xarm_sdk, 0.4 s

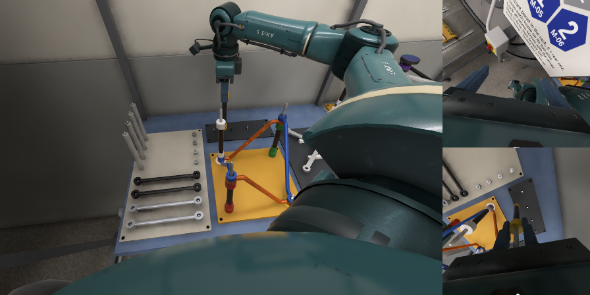R 490 -429 190, 0 0 -100, 72 -69 0, 25. L 108 322 525, 54 -2 -84, 9 -99 8, 110. Base. Head -42 48. Camera 88 -53 559, 50 -45 -74, -67 -74 0
right.set_servo_cartesian([490.0, -428.8, 190.4, -180.0, -0.2, 46.4])
right.set_gripper_position(191)
left.set_servo_cartesian([107.5, 321.7, 524.7, 174.5, -32.1, 8.2])
left.set_gripper_position(850)
base.move(0.0, 0.0, 0.0)
head.move(-42.0, 48.0)

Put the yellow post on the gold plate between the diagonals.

right.set_servo_cartesian([424.7, -422.3, 221.2, -180.0, -0.2, 94.0])
right.set_gripper_position(10)
left.set_servo_cartesian([107.5, 321.8, 524.6, 174.5, -32.1, 8.2])
base.move(-0.1, 0.2, 0.0)
head.move(-41.8, 48.0)
